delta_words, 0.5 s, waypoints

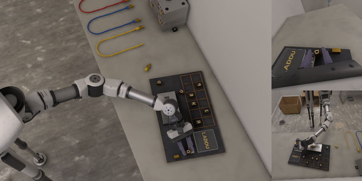R 226 1556 402, 38 54 -75, -89 0 -46, 33. Camera 2444, -1 91 41, 100 1 0

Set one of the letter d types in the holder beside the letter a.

R up 9 close 22
